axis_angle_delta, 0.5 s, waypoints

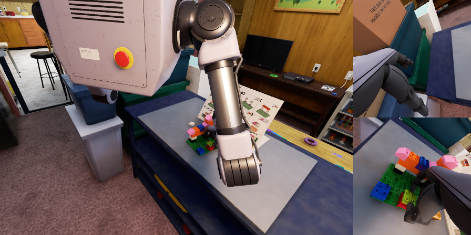R 289 -287 52, 0 0 -100, 80 60 0, 15, tips 15 25 108, 23 65 110, 5 44 71, -11 40 62, -27 38 57. L 470 275 352, 0 0 -100, -100 0 0, 96, tips 15 12 123, 26 -105 124, 5 -106 125, -16 -106 122, -40 -102 103. Base. Camera -438 -264 642, 82 20 -53, 27 -96 5

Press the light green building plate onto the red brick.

right position: 0.1 -0.1 -0.8; rotation: -0.94 -0.34 -0.01 0.5; gripper: 1.3; thumb: 0.0 0.1 -0.1; index: 0.0 -0.2 -0.1; middle: 0.0 0.0 0.1; ring: 0.0 0.0 0.1; little: 0.0 0.0 0.0
base: 0.0 0.0 0.0
